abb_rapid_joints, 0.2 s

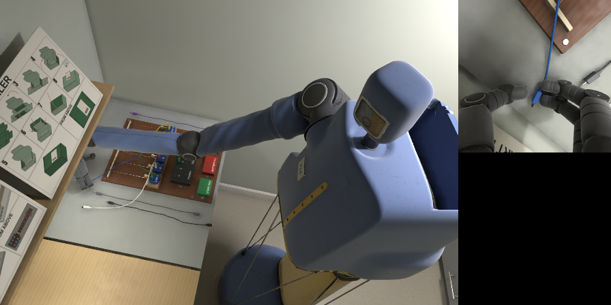R joints 42 10 5 43 -47 -84 -85, 960 -359 7, 0 0 -100, -51 86 1, 19, tips 0 -22 159, 15 20 160, -15 20 160. Torso joints 934. Base. Camera 511 478 1557, -13 -54 -83, -99 5 12
MoveAbsJ [41.8,9.9,4.7,43.5,-46.7,-84.1,-84.5], vmax, fine, tool0;
g_MoveTo 19.4;
Set_thumb [0.0,-22.0,158.7];
Set_index [15.2,20.1,160.1];
Set_middle [-15.2,19.7,160.2];
Set_torso [933.9];
Set_base [0.0,0.0,0.0];

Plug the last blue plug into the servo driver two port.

MoveAbsJ [41.0,9.5,5.8,44.9,-45.0,-85.1,-81.6], vmax, fine, tool0;
g_MoveTo 19.6;
Set_thumb [0.0,-22.1,158.6];
Set_index [15.2,20.9,159.7];
Set_middle [-15.2,19.5,160.2];
